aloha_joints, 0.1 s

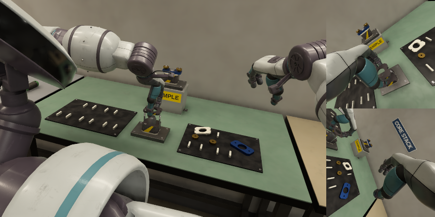R joints -14 96 74 116 87 -49 -14, 718 -421 1143, 55 -14 -82, 66 68 32, 68, tips 21 14 153, 34 102 155, 9 102 155. L joints 141 27 -95 111 67 -87 89, 731 -41 976, -1 2 -100, -100 -8 0, 51, tips 22 -21 153, 29 -92 155, 6 -93 154. Torso joints 289. Base. Camera -98 -341 1412, 86 27 -44, 34 -94 9
[2.466, 0.477, -1.657, 1.935, 1.167, -1.520, 1.551, 0.43, 0.022, -0.021, 0.153, 0.029, -0.092, 0.155, 0.006, -0.093, 0.154, -0.243, 1.674, 1.285, 2.025, 1.524, -0.857, -0.236, 0.57, 0.021, 0.014, 0.153, 0.034, 0.102, 0.155, 0.009, 0.102, 0.155, 0.289, 0.000, 0.000, 0.000]

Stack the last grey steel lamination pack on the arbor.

[2.456, 0.480, -1.659, 1.940, 1.158, -1.516, 1.557, 0.30, 0.022, -0.035, 0.151, 0.029, -0.083, 0.153, 0.006, -0.089, 0.153, -0.243, 1.674, 1.285, 2.025, 1.524, -0.857, -0.236, 0.58, 0.021, 0.014, 0.153, 0.034, 0.102, 0.155, 0.009, 0.102, 0.155, 0.289, 0.000, 0.000, 0.000]
